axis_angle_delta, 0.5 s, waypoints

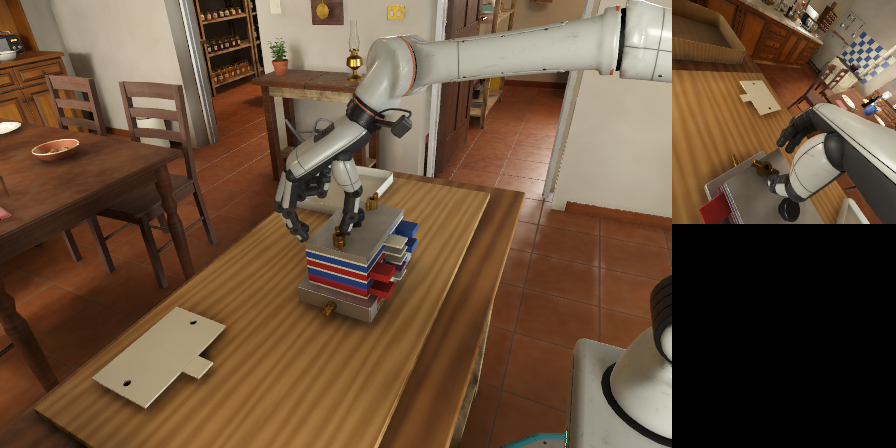R 634 75 172, -1 0 -100, 87 50 -1, 52, tips 21 29 177, 34 103 178, 9 102 178, -14 57 94, -30 56 85. Base. Camera 302 627 566, 41 -75 -52, -89 -46 -5

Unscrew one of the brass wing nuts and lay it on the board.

position: -0.1 4.8 0.0; rotation: -0.75 -0.66 0.00 0.6; gripper: 4.8; thumb: 0.0 0.3 -0.1; index: 0.0 0.1 0.0; middle: 0.0 0.0 0.0; little: 0.0 0.0 -0.1
base: 0.0 0.0 0.0
